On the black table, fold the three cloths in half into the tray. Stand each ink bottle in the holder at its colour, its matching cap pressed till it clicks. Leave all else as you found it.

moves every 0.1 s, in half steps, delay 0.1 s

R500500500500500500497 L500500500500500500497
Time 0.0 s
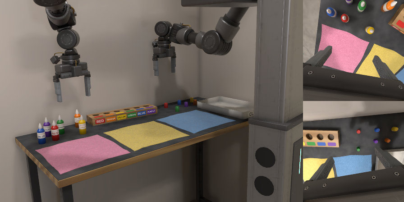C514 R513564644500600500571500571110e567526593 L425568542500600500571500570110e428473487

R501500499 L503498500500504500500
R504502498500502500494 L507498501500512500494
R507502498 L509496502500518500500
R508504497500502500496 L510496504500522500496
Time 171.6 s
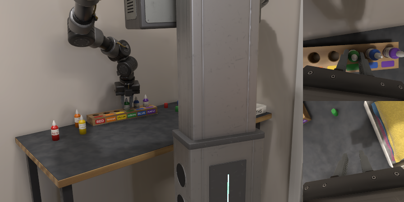C514 R551581604493598519593500536030e608482605 L466598621490593536597500525027e434506554

hold
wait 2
L501490496
L502480491
L502470489
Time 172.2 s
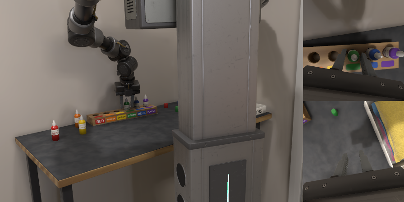C514 R551581604493598519593500536030e608482605 L466598621490593536597500525038e434506554

L502468486
L502462486
L504460484
L505460483
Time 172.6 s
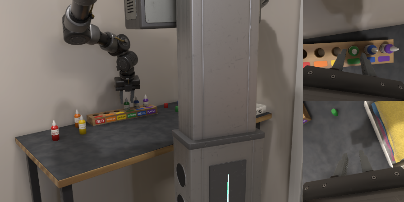C514 R551581604493598519593500536030e608482605 L466591618490593536597500525038e430504553

L500464479
L490472472
L480478463500502500500e461488486
L467484453
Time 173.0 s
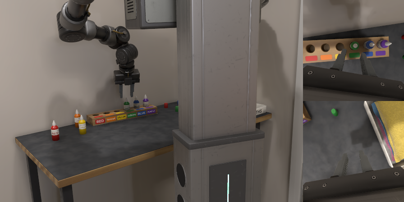C514 R551581604493598519593500536030e608482605 L466583613490593536597500525038e425502552

L458486448500502500500
L454490444
L454494441500502500500
L458496442
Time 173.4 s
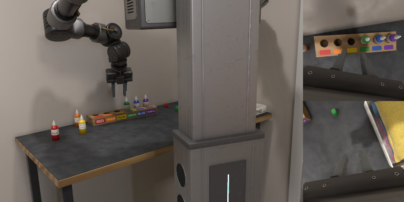C514 R551581604493598519593500536030e608482605 L458580603491593537597500524038e414501546

L461498445
L462498446500502500500
L462500446e454490458
L461500448499502499500e456488457
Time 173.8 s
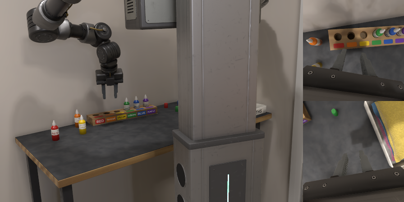C514 R551581604493598519593500536030e608482605 L450580591491592537597500523038e403501536

L459498447
L462500446500502500500
L465500449
L467500451500502500500
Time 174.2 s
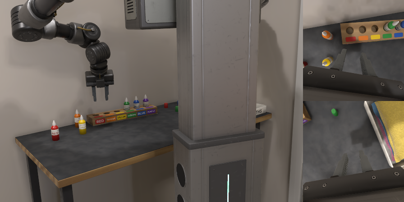C514 R551581604493598519593500536030e608482605 L441579581492593537598500521038e394499526

L467500453
L467502453
L470504456
L471506460500502500500
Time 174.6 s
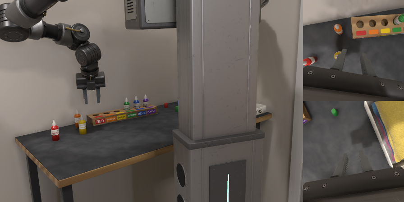C514 R551581604493598519593500536030e608482605 L434580571492593537598500520038e386498515

L474508463
L477506466
L479506470
L482506475
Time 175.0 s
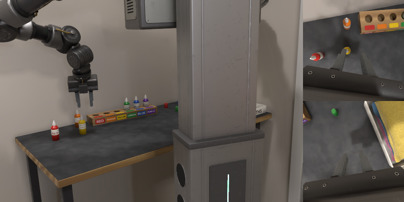C514 R551581604493598519593500536030e608482605 L429581563493593537598500520038e382497505

L485506478
hold
hold
L500500500
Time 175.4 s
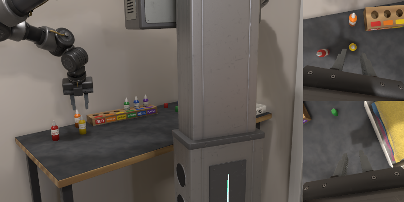C514 R551581604493598519593500536030e608482605 L426582558493593537598500520038e380496499

hold
hold
L500506503
L499514507e503500508
